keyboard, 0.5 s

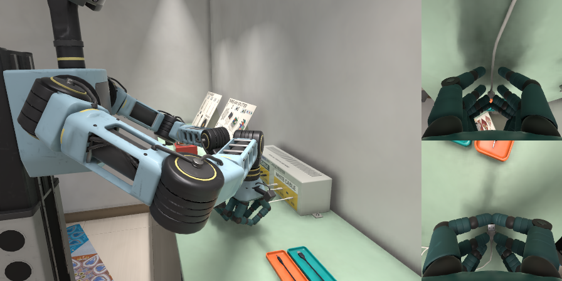R 87 397 651, 0 100 0, -85 0 -53, 0, tips 19 -6 109, 19 7 109, -19 10 110, -19 -11 110. L 56 396 704, 22 91 -36, 85 0 52, 19, tips 19 18 131, 19 -18 131, -19 -18 131, -19 18 131. Base. Camera 430, -1 25 97, 100 3 0

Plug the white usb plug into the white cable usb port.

L> d3 f1 s4 e1 x1
